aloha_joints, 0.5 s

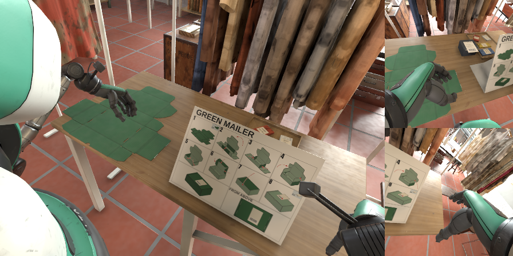R joints 28 81 -29 127 41 -64 60, 480 -331 265, 20 -5 -98, 96 -19 20, 96, tips 15 -12 123, 21 106 124, 4 106 125, -13 107 122, -28 104 102. L joints 2 30 28 108 61 -88 20, 433 366 196, -1 -62 -79, -96 -21 18, 39, tips 15 -20 124, 21 -73 126, 4 -73 125, -12 -74 122, -28 -76 109. Torso joints 343. Base. Camera 86 -201 714, 59 46 -66, 66 -75 7
[0.038, 0.530, 0.492, 1.877, 1.069, -1.539, 0.345, 0.40, 0.015, -0.020, 0.124, 0.021, -0.073, 0.126, 0.004, -0.073, 0.125, -0.012, -0.074, 0.122, -0.028, -0.076, 0.109, 0.495, 1.417, -0.510, 2.209, 0.714, -1.122, 1.053, 1.00, 0.015, -0.012, 0.123, 0.021, 0.106, 0.124, 0.004, 0.106, 0.125, -0.013, 0.107, 0.122, -0.028, 0.104, 0.102, 0.343, 0.000, 0.000, 0.000]

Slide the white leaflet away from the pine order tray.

[0.089, 0.360, 0.438, 1.787, 1.093, -1.460, 0.529, 0.35, 0.015, -0.022, 0.124, 0.021, -0.070, 0.125, 0.004, -0.071, 0.125, -0.012, -0.072, 0.122, -0.028, -0.074, 0.109, 0.494, 1.418, -0.510, 2.209, 0.715, -1.121, 1.053, 1.00, 0.015, -0.012, 0.123, 0.021, 0.106, 0.124, 0.004, 0.106, 0.125, -0.013, 0.107, 0.122, -0.028, 0.104, 0.102, 0.343, 0.000, 0.000, 0.000]
